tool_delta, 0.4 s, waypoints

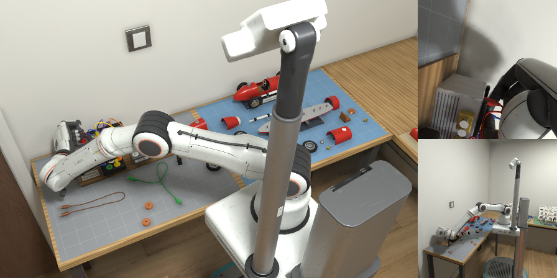R -440 1177 1137, 56 37 74, -77 -9 63, 0, tips 20 53 155, 26 77 158, 9 64 89, -14 61 79, -31 60 72. Base. Camera 1269, -1 73 69, 100 1 0

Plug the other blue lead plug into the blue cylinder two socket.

R500501500500500500500t504493500i499510499m500498510r500497511l502495509 B500500500
